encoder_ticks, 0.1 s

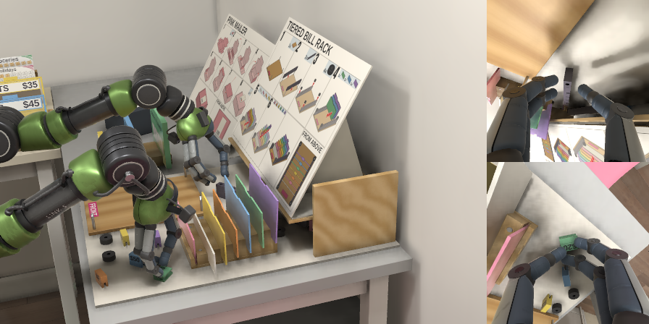R joints 12 3 117 28 -95 134, 487 -265 32, -5 -6 -100, -74 -66 7, 1, tips 0 -11 141, 12 18 147, -12 -4 139. L joints -16 19 92 -10 -66 -119, 665 7 56, 23 -50 -84, 86 51 -7, 30, tips 0 24 145, 12 -23 147, -12 -23 147. Torso joints 556. Base. Camera 352 -1324 691, 25 88 -41, 95 -29 -5
2186,2078,3374,2365,966,3577,1,0,-11,141,12,18,147,-12,-4,139,1861,2267,3098,1936,1302,693,30,0,24,145,12,-23,147,-12,-23,147,556,0,0,2048

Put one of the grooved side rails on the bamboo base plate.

2192,2074,3363,2375,974,3571,0,0,7,131,12,-10,135,-12,-8,137,1855,2272,3070,1929,1324,696,30,0,24,145,12,-23,147,-12,-23,147,555,0,0,2048
